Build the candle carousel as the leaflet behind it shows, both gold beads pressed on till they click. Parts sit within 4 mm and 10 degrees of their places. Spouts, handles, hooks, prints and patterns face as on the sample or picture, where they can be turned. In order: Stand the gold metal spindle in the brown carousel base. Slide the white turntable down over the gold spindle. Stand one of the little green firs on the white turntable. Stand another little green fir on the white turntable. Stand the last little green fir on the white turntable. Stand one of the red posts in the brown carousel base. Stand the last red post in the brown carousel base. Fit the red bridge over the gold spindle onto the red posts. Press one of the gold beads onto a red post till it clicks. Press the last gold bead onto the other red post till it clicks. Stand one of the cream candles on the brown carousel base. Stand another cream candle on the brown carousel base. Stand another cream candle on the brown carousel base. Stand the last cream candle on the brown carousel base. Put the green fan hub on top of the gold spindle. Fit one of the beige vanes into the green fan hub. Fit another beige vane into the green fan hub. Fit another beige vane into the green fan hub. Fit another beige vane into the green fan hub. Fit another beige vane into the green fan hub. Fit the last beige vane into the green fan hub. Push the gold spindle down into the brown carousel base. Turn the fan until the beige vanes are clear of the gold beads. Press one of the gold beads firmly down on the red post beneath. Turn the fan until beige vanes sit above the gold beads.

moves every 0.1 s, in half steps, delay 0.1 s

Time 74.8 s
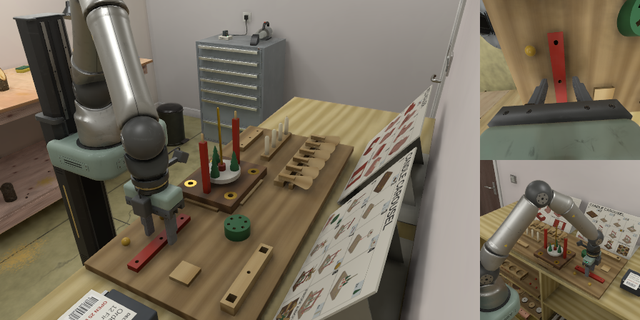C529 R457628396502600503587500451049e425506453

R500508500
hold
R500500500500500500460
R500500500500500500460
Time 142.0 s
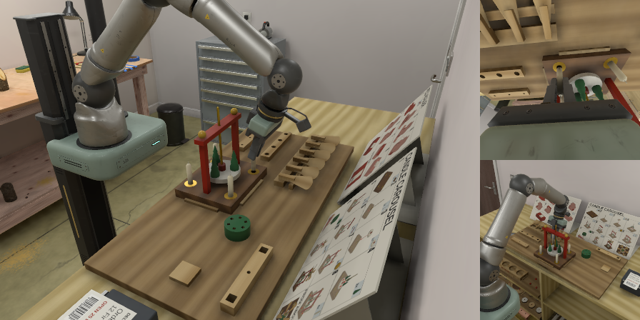C529 R507610454472594519451503413011e453510478

R502510501501500503500
R502512501
R500512500
R500510500
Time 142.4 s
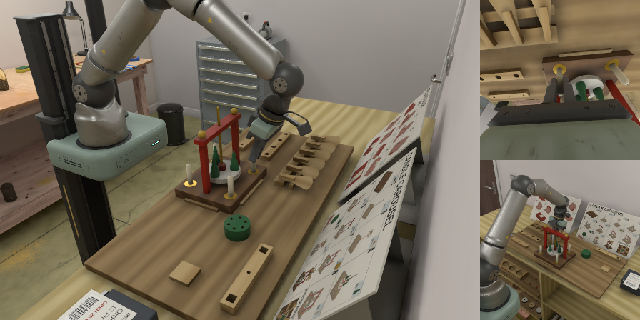C529 R508613454471594519451503413011e455512478

R500512500
R500514500
R500514500
R500516500
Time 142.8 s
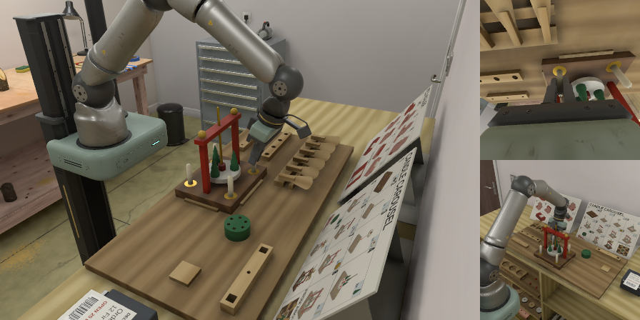C529 R507614454471594519451503413011e455512477

R500518500
R500518500
hold
hold
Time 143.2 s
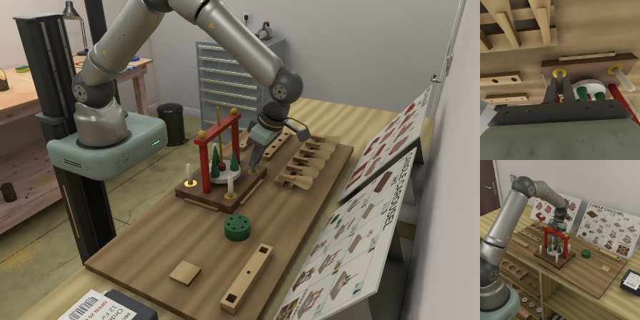C529 R508616455471594519451503413011e456513477

R500506500
R500500500500500500513
hold
hold
hold
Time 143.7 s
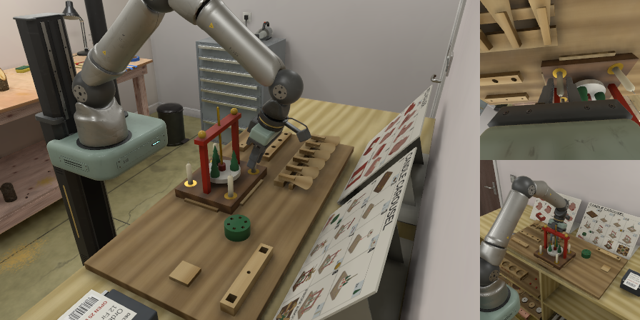C529 R507616455471594520451503413024e456513477

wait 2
R500476500
R499454497
R496442490499498497500
R495442476498498495500
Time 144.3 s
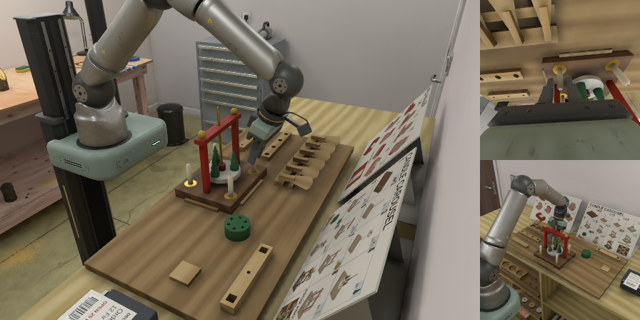C529 R508613454471594519451503413024e454511478

R489458448495496491500
R484482422492494488540
R480498406492492484540
R478504399492490482540
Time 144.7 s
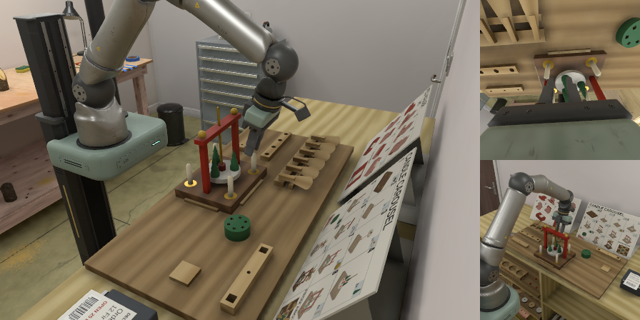C529 R506602446475596516453503412024e448507476

R477510396492490482519
R479514397490490481500
R479518397490490481500
R481524402492492482500
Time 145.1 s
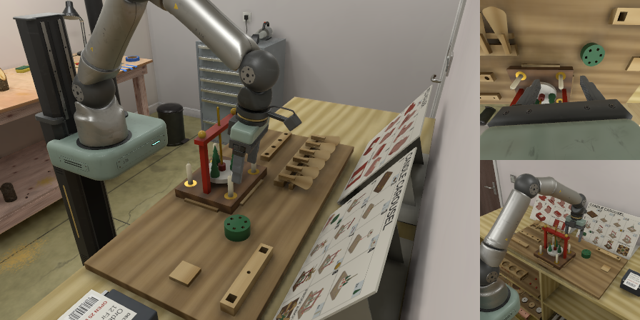C529 R501604424488599509460503408080e443507469

R485534419493494484500
R490540440494494487500
R494544467
R498542488
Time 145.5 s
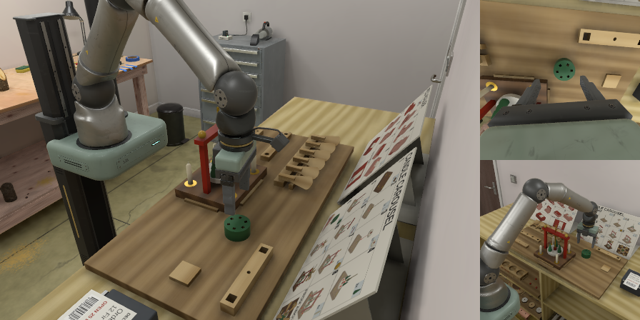C529 R497611403501600503467503406080e441510459

R500526500
hold
hold
hold
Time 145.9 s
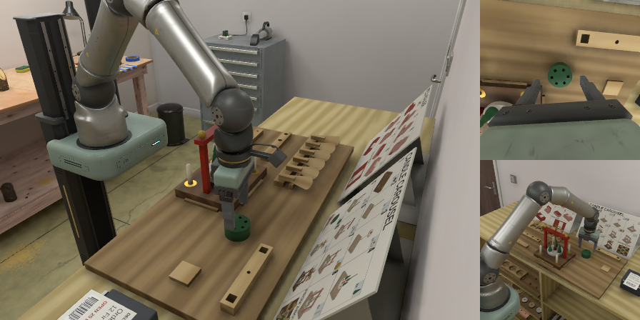C529 R497617402502600502467503406080e442513457

hold
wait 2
R502512501
R502526501
R501538503
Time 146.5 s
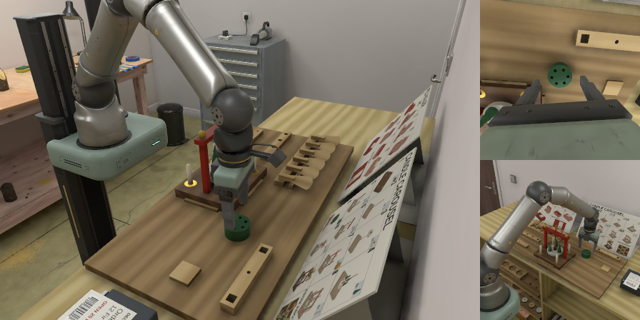C529 R497617402502600502467503406080e442513457

R499542502
R499536502
R500526500
R500512500
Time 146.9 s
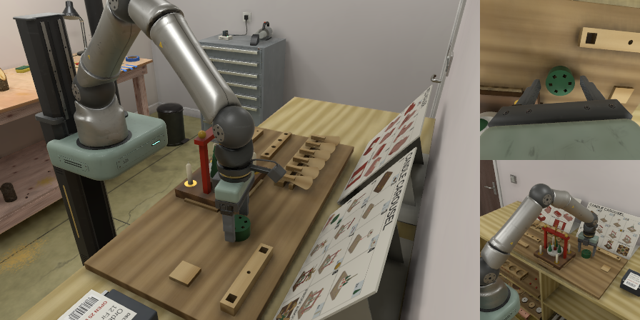C529 R497626402502600502467503406080e444516455

hold
hold
R500500500500500500460
R500500500500500500460
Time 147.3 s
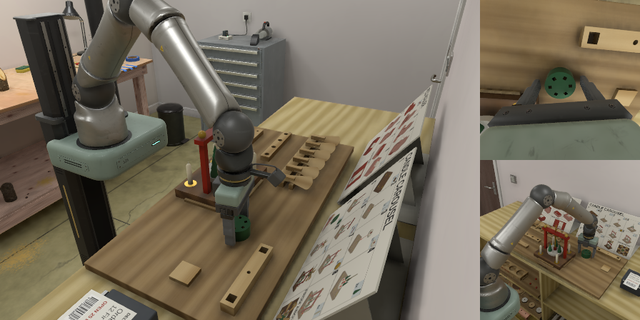C529 R497627402502600502467503406080e445517455

R500500500500500500460
R500500500500500500490
R500500500500500500490
R500500500500500500490
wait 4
R499478502
R498452506
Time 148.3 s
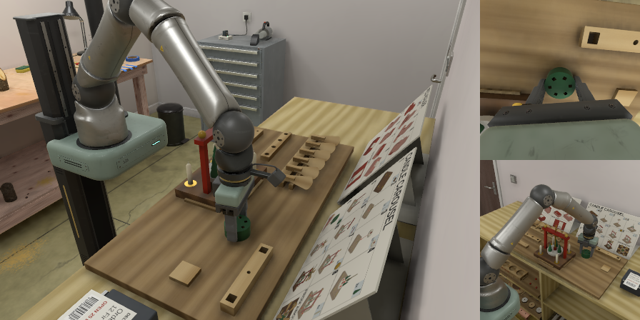C529 R497627402502600503467503406056e445517455

R494428519500502500500
R491414533500504500500
R488408545500504500500
R488410551502506501500
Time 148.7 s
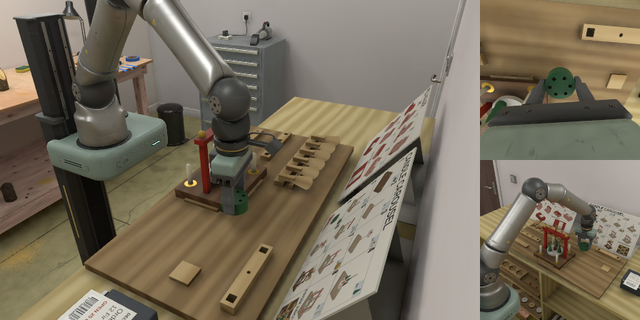C529 R495611407502600502465503406056e440509461

R486414555502506501500
R488414558500506500500
R486414557500506500500
R485416559502506501500
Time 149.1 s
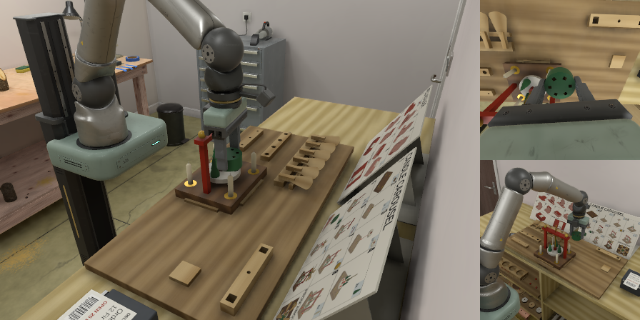C529 R492591420502600502461503408056e431498473

R484416560502506501500
R485418563501506503500
R486424566501506503500
R485436569500506500500
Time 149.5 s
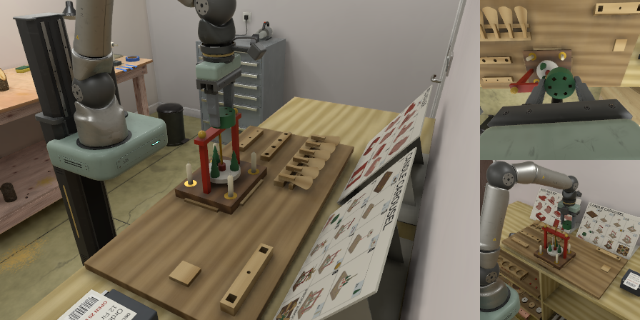C529 R489575431502600502457503410056e421490484

R485458563500506500500
R488484551502504501500
R494512530502502501500
R498526514
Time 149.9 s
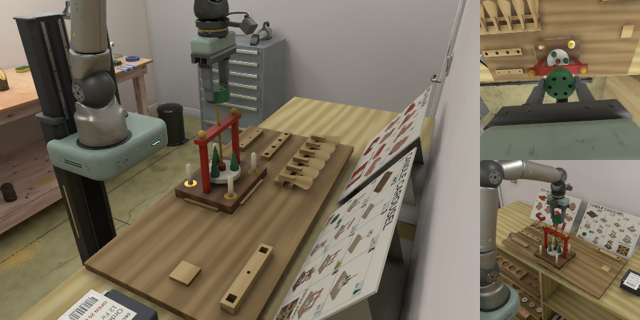C529 R486566445502600502454503412056e412487493

R500522504
hold
hold
hold
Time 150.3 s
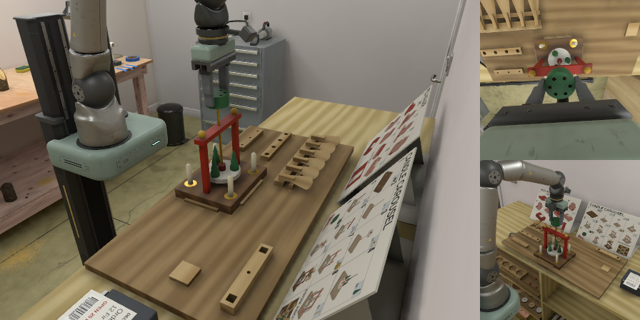C529 R486570447502600503453503412056e412487493

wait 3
R500502500500502500500
R501506498
R503510499
R502512501
R499512502
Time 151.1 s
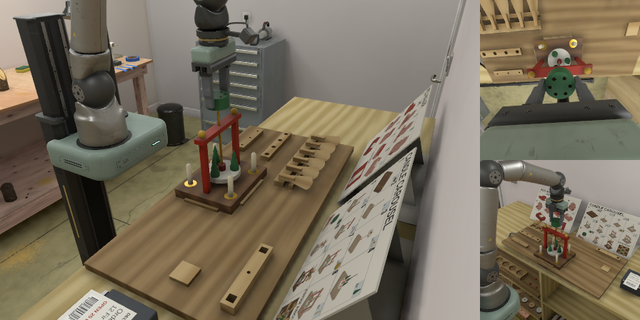C529 R486571446502600503453503412056e413487493

R499510502
R499510502
R501512503
R501512503
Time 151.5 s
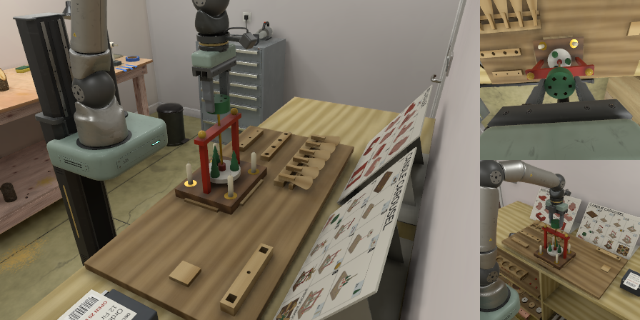C529 R486573447502600503453503412056e413487492

R501512503
R501510503
R501512503
R501512503
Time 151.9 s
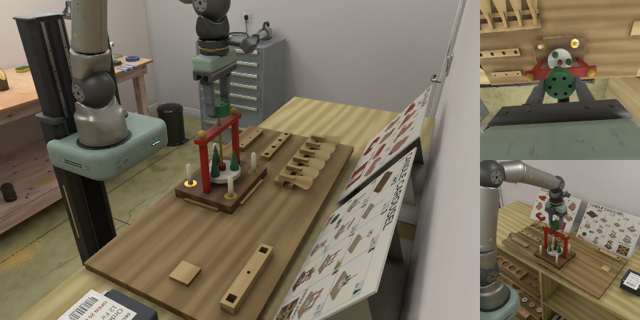C529 R487576447502600503453503412056e414487492

R501512503
R500516504
R500520504
R501522503
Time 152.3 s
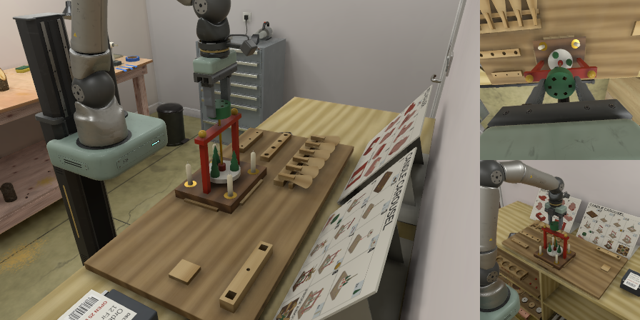C529 R487577448502600502453503412056e414487492

R499524502
hold
hold
hold
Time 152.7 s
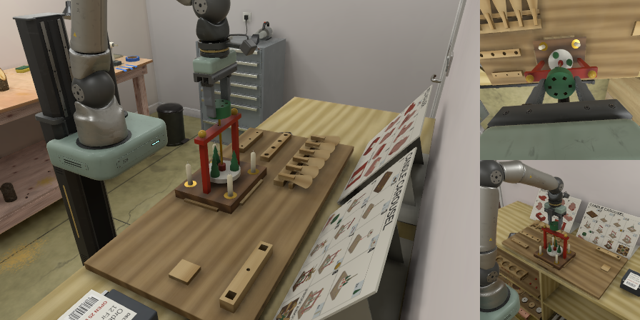C529 R487577448503600502452503412056e414487492

R500512500
R500502500
R503500499
R503498499
R500500496
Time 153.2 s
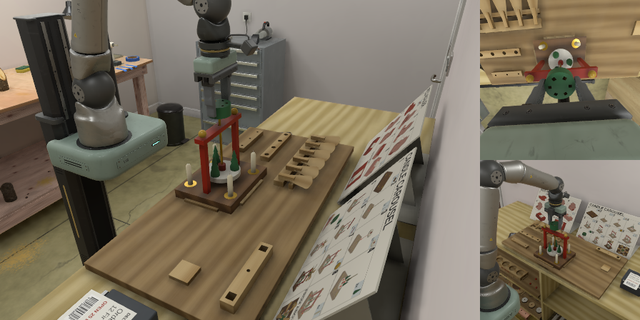C529 R487577448502600502453503412056e414487492

R497500492500500500516
hold
hold
hold
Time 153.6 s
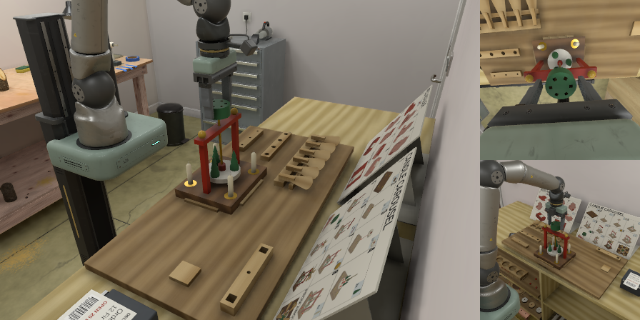C529 R487576447502600503453503412072e414487492

hold
hold
R500476500
R501452498
R512446496
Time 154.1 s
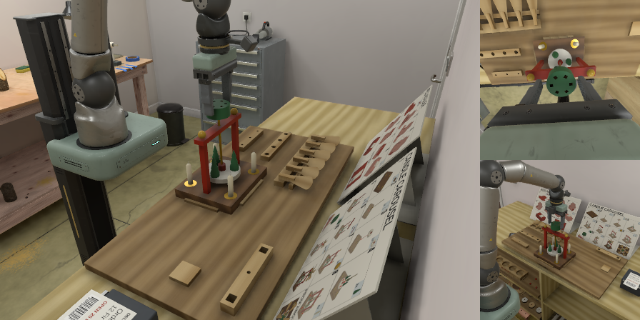C529 R487573447502600503453503412072e414487492

R531456493
R559488492
R581522492500500500460
R584556495500502500460
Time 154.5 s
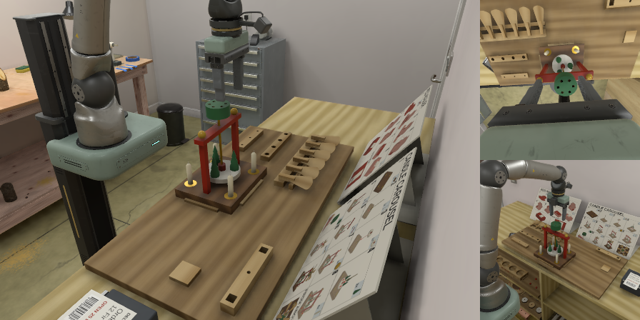C529 R493566446502600502453503412072e417488491

R577574501500502500475
R570586502
R568592504
R562594506
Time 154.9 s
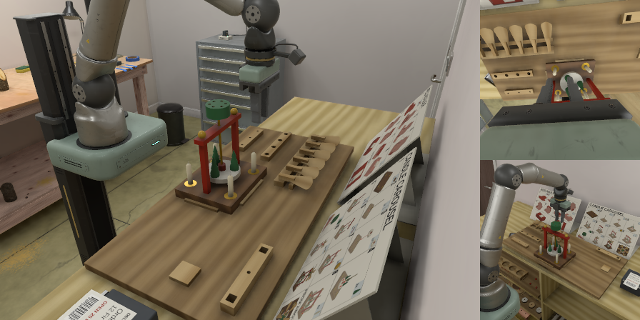C529 R513583445501600503452503412028e433495484

R558594506
R552596506
R543594505499502497500
R527578502
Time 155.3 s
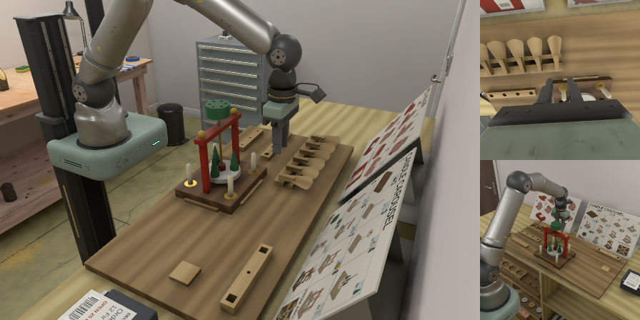C529 R524602447501600503452503412028e448506479

R510556502
R502528501500500500500
hold
hold
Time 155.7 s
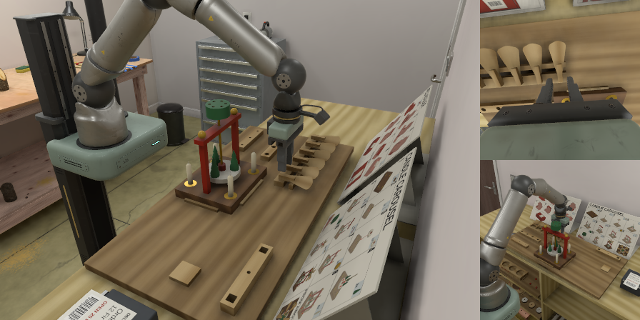C529 R527615447502600503451503413028e454511477

hold
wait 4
R500520500
R499536502
R499542502
